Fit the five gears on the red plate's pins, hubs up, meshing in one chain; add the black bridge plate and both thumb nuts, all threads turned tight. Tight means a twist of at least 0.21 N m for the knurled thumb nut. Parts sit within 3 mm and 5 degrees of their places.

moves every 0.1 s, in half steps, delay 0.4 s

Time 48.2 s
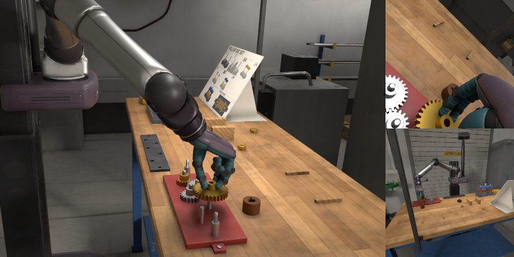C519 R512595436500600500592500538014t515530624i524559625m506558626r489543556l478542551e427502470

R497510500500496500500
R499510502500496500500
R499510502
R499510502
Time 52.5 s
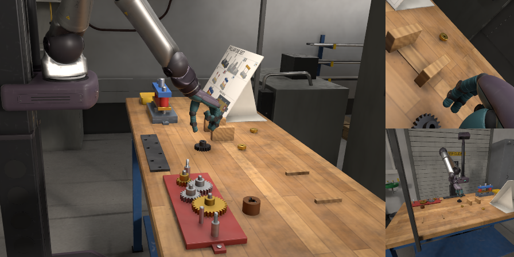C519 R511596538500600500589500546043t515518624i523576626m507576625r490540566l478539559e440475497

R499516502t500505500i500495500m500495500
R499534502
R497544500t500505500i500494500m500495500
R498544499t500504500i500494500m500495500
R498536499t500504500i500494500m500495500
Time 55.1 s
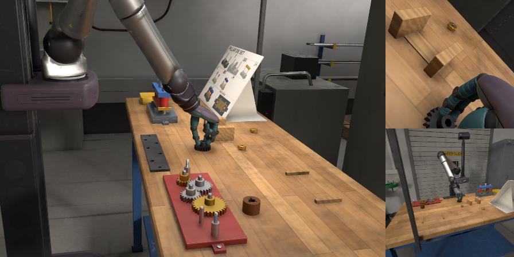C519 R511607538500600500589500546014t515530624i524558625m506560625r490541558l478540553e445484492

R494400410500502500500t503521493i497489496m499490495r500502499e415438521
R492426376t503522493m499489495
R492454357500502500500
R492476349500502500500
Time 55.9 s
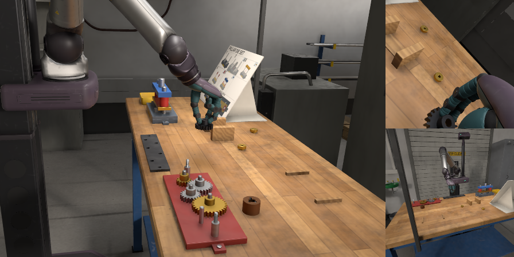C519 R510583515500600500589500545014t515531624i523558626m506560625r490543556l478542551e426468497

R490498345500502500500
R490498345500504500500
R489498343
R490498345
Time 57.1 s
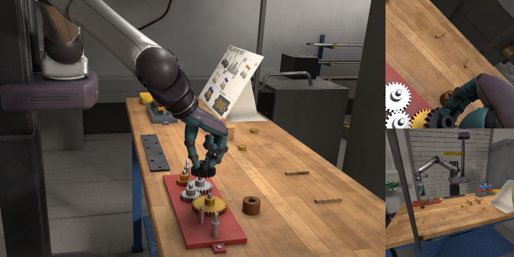C519 R507585431500600500591500541014t515531624i523558626m506560625r490543556l478542551e423498471

hold
R497500500
hold
hold
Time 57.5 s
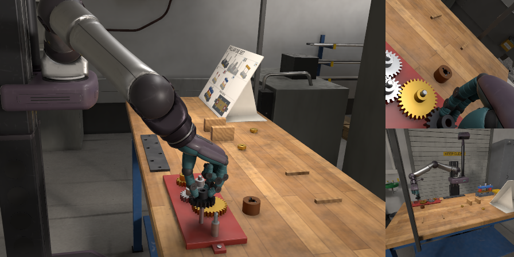C519 R507593422500600500591500541014t515531624i523558626m506560625r490543556l478542551e426510467

hold
R500500503
R499506504
R497510503500502500500
R497510503
R499510502
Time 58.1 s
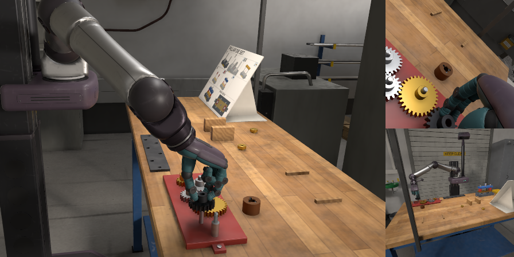C519 R507594422500600499591500540014t515531624i523558626m506560625r490543556l478542551e426510467

R499512502500502500500
R499512502
R499510502500502500500
R497510500500502500500
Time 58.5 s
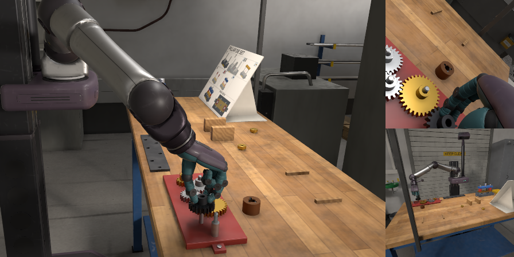C519 R507596422500600500592500540014t515531624i523559626m506560625r490543556l478542551e426511467

R499510502
R499512502500502500500
R497512503
R497510503
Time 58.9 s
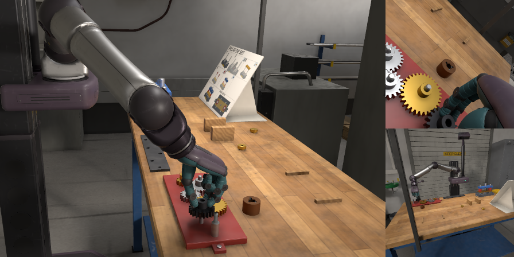C519 R507598422500600500592500539014t515531624i523558626m506560625r490543556l478542551e427512467

R497510500
R497510500
R499512502
R499512502
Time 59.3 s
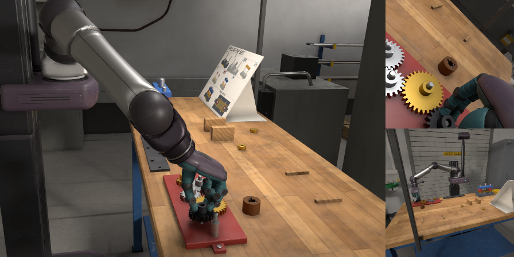C519 R507601422500600500593500538014t515531624i523559626m506560625r490543556l478542551e427513466

R499510502
R499506502
hold
hold
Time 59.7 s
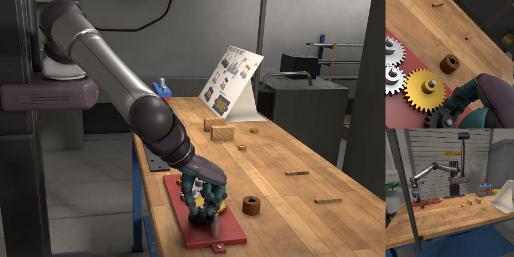C519 R507603422500600500593500538014t515531624i523559626m506560625r490543556l478542551e427514466

Rt501511497i499494498m500495498
R497500500t500501500i500500501m500499500
R497498500t500498500i500502500m500502500
R496492502t500496500i500504500m500504500
R497474503t500491499i500513499m500510499r500499502l500499501
R499452502t500488499i500517498m500515499r500496503l500500503
R500430503t500492500i500512499m500511500r500499505l500499503
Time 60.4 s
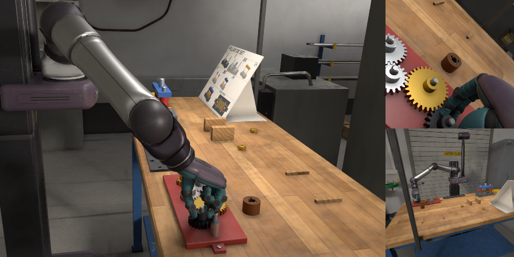C519 R507604422500600500593500538015t515530625i523559626m506561625r490543556l478542551e427515466

R499418502i500505500m500505500r500499504l501498506
R497422503r500500507
R497436503501500498500r500499505l500500503
R497460503r500500504l500500502
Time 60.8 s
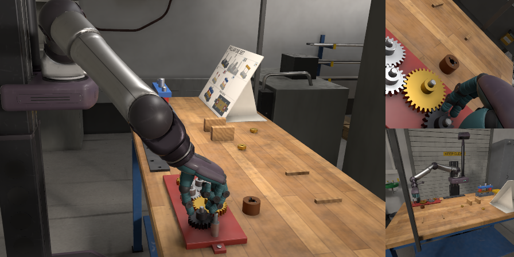C519 R507599422500600500593500538039t515519624i523574625m506574625r490541558l478541553e426511467

Rt500501500
hold
Rl501500501
hold
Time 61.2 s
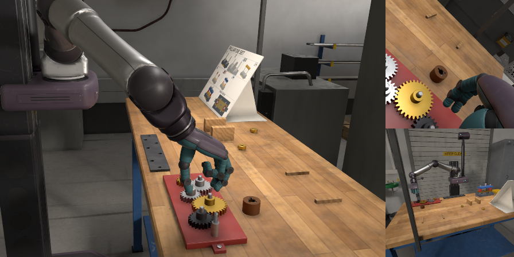C519 R507587422500600500593500538043t515518625i523576625m506576625r490540565l478540558e425505468

hold
Rt500499500i500501500
Rt500493501i500509502m500504501r499500503l500499501
Rt500482501i499518502m499515502r499501525l501497513
Rt500475499i498525499m498524501r496526550l499509537
Rt501477498m498524500r497555550l495542546
Ri499512497m499516498r498557529l491561530
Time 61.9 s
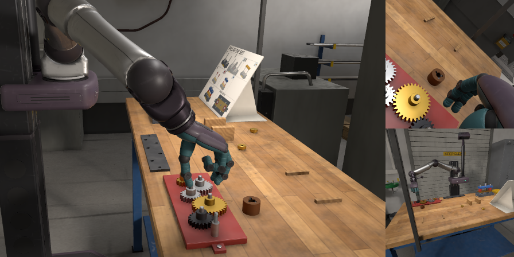C519 R507586422500600500593500538043t515518625i523576625m506576625r490540566l479539560e425505468

Rr501540506l494552506
Rr501519498l499526494
Rm500501500r500510498l500511494
R495492514t500515501i499490501m500489500r500490499l500492503
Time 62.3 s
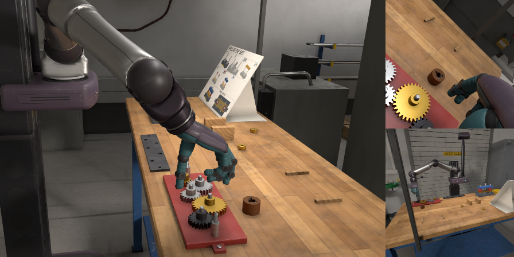C519 R507586422500600500593500538095t515492624i522602625m504602626r486577622l476562607e425505468

R488482538t500517501i499488501m500487500r500488500l500495503
R478476571498502499500t499515501i500486501m500488500r500488500l500493504
R464478604500504500500t499505500i500488500m500488500r500489500l501492503
R456486632500506500500t500503500i500499500m500499500r500495500l500494502
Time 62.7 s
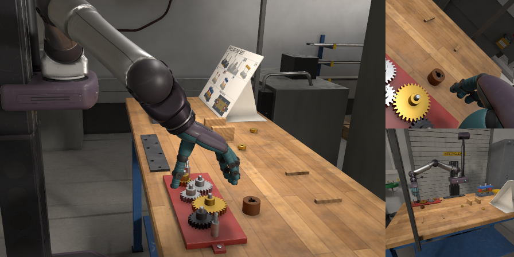C519 R507586422500600500593500538096t515489623i522606624m504606625r487606622l472602603e425504469

R451492646500506500500t501510500i500498500m500499500r500496500l500496501
R450496651500506500500t500502500m500499500r500498500l500500499
R450498651500506500500t500508500i500494500m500495500
R450500651502508501500t500498500i500498500m500497500l499503499
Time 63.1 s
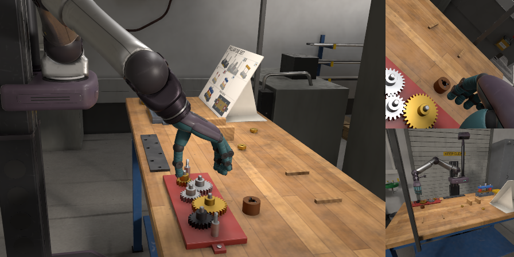C519 R503583434501600500593499536068t515505624i521588626m504589625r488588622l473589609e416490474

R450500651502508501500t500504500i500499500l499503499
R450500651502508501500t500497500i500499500m500498500l499503499
R450500651500506500500
R450500651500506500500
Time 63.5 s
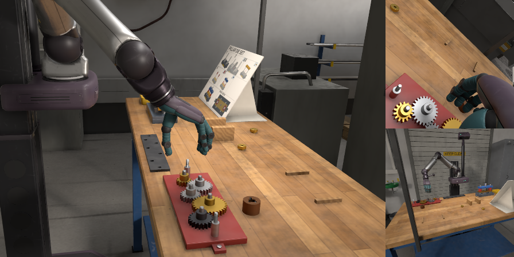C519 R494582459501600499595499533059t515512625i521586626m504587625r488585622l474584611e407475483

R450502651502506501500
R450504651502508501500
R451512649
R454526640499506502500
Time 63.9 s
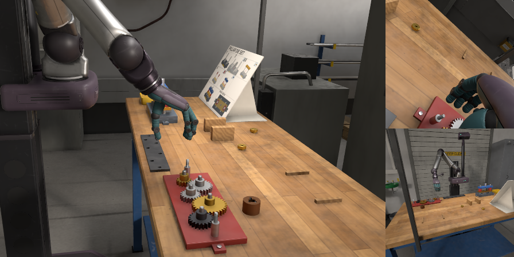C519 R486582485501600499596499528060t515510625i521585626m504585625r488585622l473583611e400466493

R457550627500506500500
R468566600
R480572562e540586400
R490560529e535578418
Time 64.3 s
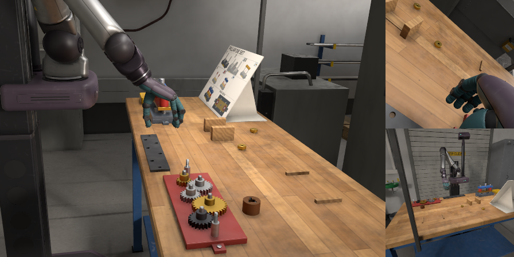C519 R478583511500600500597500524060t515510625i521585626m504585625r488585622l473583611e397463497

R496538510e521550452
Re509522481
hold
hold
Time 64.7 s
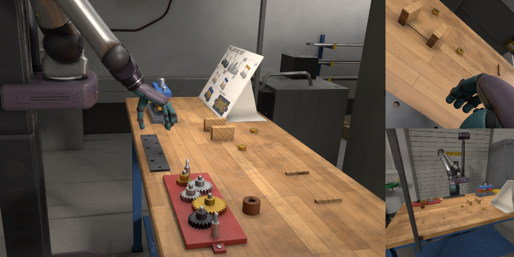C519 R472594526500600500598500522060t515510625i521585626m504585625r488585622l474583611e402475483

R499520502t500504500i500496500m500495500r500495500
R500540503t500505500l499497498e519556458
R500552503i500496500m500495500r500495500e522574448
R500552503t500501500i500499500m500499500r500497500e521572452
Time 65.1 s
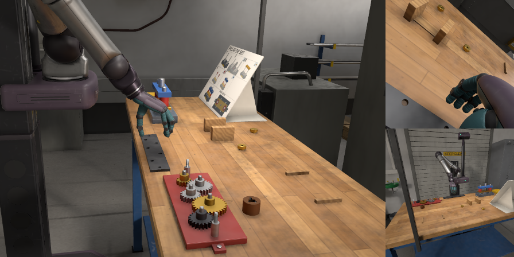C519 R472597527500600500598500522060t515510625i521585626m504585625r488585622l474583611e404478481

R499542502499502502500t500506500i500496500m500498500e516560464
R499532502t500502500i500497500e511548472
R499520502t500507499i500496499m500497499e506528484
R499510502500500500500t500499500i500500499m500499500e504514493
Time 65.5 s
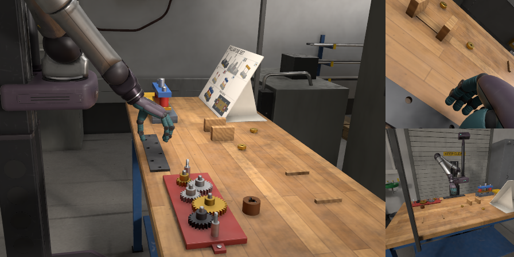C519 R472604527500600500598500522051t515514625i521580626m504580625r488580622l473580609e407488473

Ri500501500
Rt500496500
hold
Rt500497500
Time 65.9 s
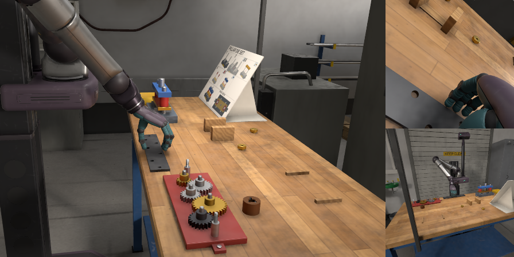C519 R472609527500600499598500521043t515519624i521577625m504577625r488579622l473580609e408494470

Rt500504500i500495500m500495500r500495500l500494500
R500502500
Rt500505500i501500500r500495500l500494500
R497504500t500504500i500502500m500495500r500495500l500494500
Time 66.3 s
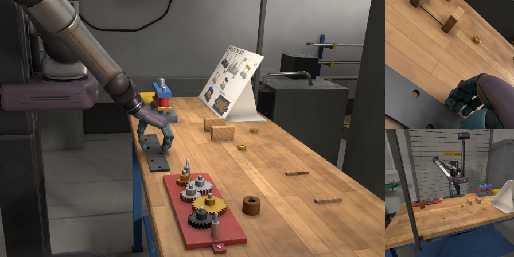C519 R472609527500600499598500521047t515516624i521578625m504578625r488579622l473580609e408494470

R497506500t500504500m500495500r500495500l500494500
Rt500504500r500495500l500495500
R497504500t500505500m500494500r500495500l500495500
Rr500495500l500495500
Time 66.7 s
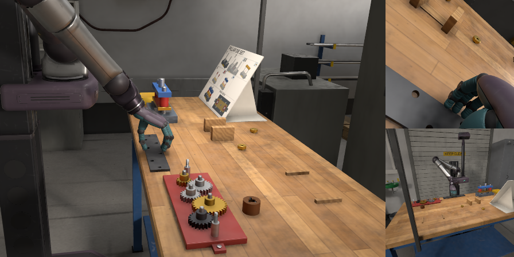C519 R472609527500600500598500521042t515519624i521576625m504576625r488573622l472574609e408494470

Rt500500499r500495500l500495500
Rt500508499i500496500m500497499r500504500l500507500
Rt502523494i500489498m500493497
Rt504537488i500482496m500489497
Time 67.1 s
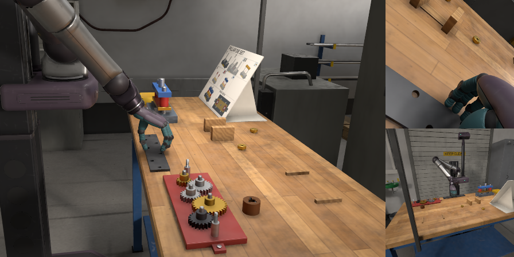C519 R472609528500600499598500521042t515520625i521577625m504576626r488567622l472567609e408494470

Rt504540484i500482495m500487496
hold
hold
hold
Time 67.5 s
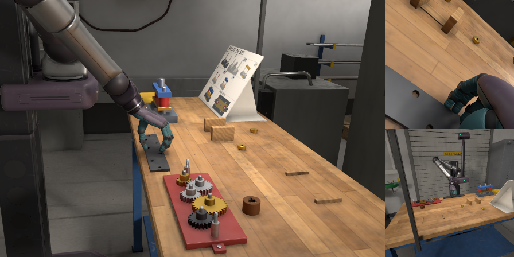C519 R472609527500600499598500521039t515521624i521574625m504577625r488569622l472571609e408494470

hold
hold
hold
hold
R502496501
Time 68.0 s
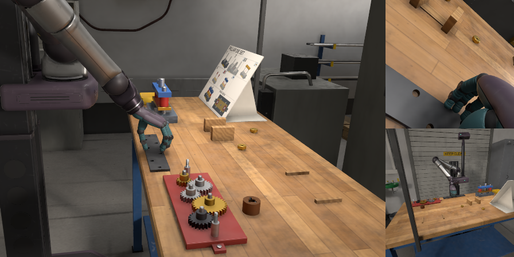C519 R472609527500600500598500521039t515522624i521574625m504577625r488570622l472573609e408495469

R502488501
R502472501
R500452500
R501424493
R506402484
R516398461
R526408435
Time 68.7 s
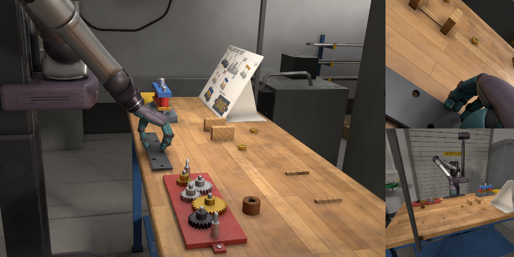C519 R472605527500600500598500521039t514523624i521575625m505578626r488570622l472573609e407489473

R535432409
R541454393
R545474382
R546484381
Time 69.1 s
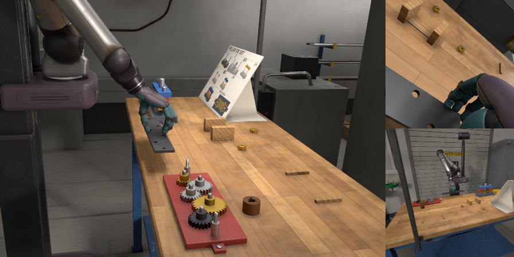C519 R475589521500600499598500521039t513523624i521575625m505578626r488570622l472573609e400467491

R546492378e533514481
R546496381e538520475
R548496379e539526471
R546498381e538532466
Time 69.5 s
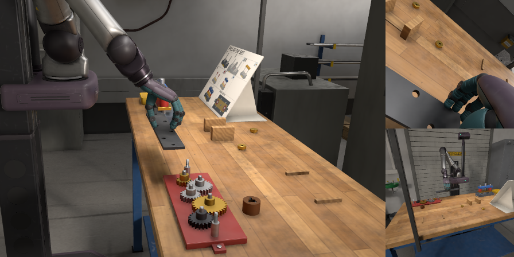C519 R481584505500600500598500521039t513523624i521575625m505578626r488570622l472573609e399463497

R545496380e539536465
R545498380e542540462
R545498380
R545502382
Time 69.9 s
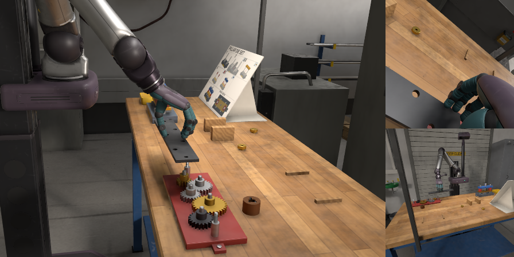C519 R490583484500600500598500521039t513523624i521575625m505578626r488570622l472573609e405466492

R545510385
R541518393
R530530417
R519536448
